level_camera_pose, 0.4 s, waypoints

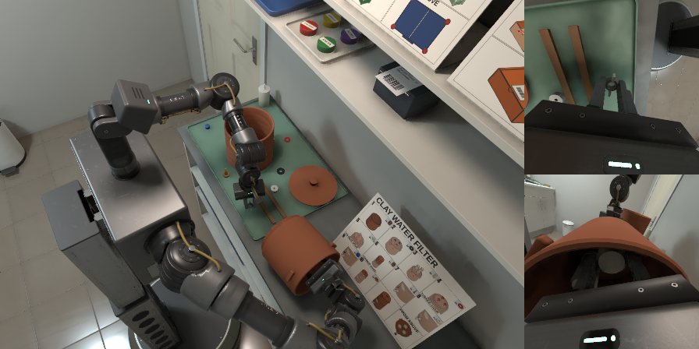R 150 1165 516, -58 7 81, 69 -49 53, 51. L -33 1259 761, 3 100 -7, -98 2 -19, 21. Base. Camera 1317, 1 81 58, 100 -1 0
R538791379442507581569451553051 L492815440503600493402502481021 B500500500

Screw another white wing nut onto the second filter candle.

R537791379442507581569451553041 L493797435514589457428479433000
